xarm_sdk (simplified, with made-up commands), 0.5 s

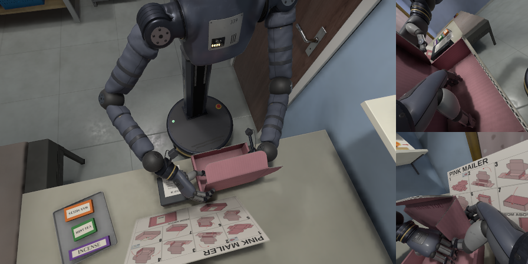R 545 -212 959, 13 85 -50, 99 -11 8, 46, tips 15 13 124, 21 74 125, 4 75 125, -13 74 122, -27 77 109. L 504 -90 834, 1 -3 -100, 5 100 -3, 95, tips 14 12 123, 21 -99 126, 4 -98 124, -13 -100 121, -28 -99 105. Base. Camera 634 -320 1739, -35 17 -92, 36 93 4
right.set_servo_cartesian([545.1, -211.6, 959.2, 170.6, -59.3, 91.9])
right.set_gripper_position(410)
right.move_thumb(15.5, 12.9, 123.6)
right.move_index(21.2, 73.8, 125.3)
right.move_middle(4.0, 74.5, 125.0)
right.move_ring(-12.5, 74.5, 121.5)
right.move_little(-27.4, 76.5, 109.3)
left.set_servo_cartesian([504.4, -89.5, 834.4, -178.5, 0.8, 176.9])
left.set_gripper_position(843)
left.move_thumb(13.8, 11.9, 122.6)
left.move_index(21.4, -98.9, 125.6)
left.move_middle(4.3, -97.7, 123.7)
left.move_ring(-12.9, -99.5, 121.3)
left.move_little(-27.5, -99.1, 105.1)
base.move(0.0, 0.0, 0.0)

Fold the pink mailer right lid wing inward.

right.set_servo_cartesian([542.0, -245.7, 957.4, 170.9, -59.4, 91.6])
right.set_gripper_position(468)
right.move_thumb(15.4, 13.0, 124.7)
right.move_index(21.0, 80.4, 125.3)
right.move_middle(4.0, 80.2, 125.0)
right.move_ring(-12.5, 80.6, 121.5)
right.move_little(-27.4, 82.8, 109.3)
left.set_servo_cartesian([502.9, -87.2, 820.2, -179.9, 0.0, 176.9])
left.set_gripper_position(708)
left.move_thumb(15.3, 4.3, 124.2)
left.move_index(21.4, -98.5, 124.9)
left.move_middle(4.1, -98.4, 125.9)
left.move_ring(-12.8, -99.9, 121.1)
left.move_little(-27.6, -99.7, 104.8)
